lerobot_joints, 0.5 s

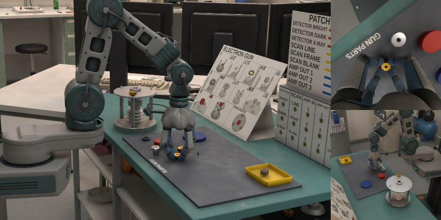R joints -9 7 6 132 0 43 -26, 505 37 26, 0 0 -100, 88 47 0, 21, tips 0 -20 156, 20 0 157, 0 20 157, -19 0 157. Torso joints 585. Base. Camera 217 -1446 625, 16 94 -29, 99 -16 2
{"j1.pos": -9.0, "j2.pos": 6.9, "j3.pos": 5.8, "j4.pos": 131.8, "j5.pos": -0.3, "j6.pos": 42.6, "j7.pos": -25.5, "grip.pos": 13, "thumb_x.pos": 0.0, "thumb_y.pos": -19.7, "thumb_z.pos": 156.5, "index_x.pos": 20.2, "index_y.pos": 0.0, "index_z.pos": 156.6, "middle_x.pos": 0.0, "middle_y.pos": 19.8, "middle_z.pos": 156.6, "ring_x.pos": -19.4, "ring_y.pos": 0.0, "ring_z.pos": 156.6, "t1.pos": 585.5, "forward.pos": 0.0, "left.pos": 0.0, "turn_left.pos": 0.0}

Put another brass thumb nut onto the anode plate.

{"j1.pos": -8.9, "j2.pos": 6.9, "j3.pos": 1.9, "j4.pos": 130.3, "j5.pos": -0.3, "j6.pos": 48.0, "j7.pos": -25.5, "grip.pos": 3, "thumb_x.pos": 0.0, "thumb_y.pos": -11.4, "thumb_z.pos": 151.9, "index_x.pos": 6.2, "index_y.pos": 0.0, "index_z.pos": 148.6, "middle_x.pos": 0.0, "middle_y.pos": 4.9, "middle_z.pos": 148.5, "ring_x.pos": -5.3, "ring_y.pos": 0.0, "ring_z.pos": 148.3, "t1.pos": 585.6, "forward.pos": -0.1, "left.pos": 0.0, "turn_left.pos": 0.0}
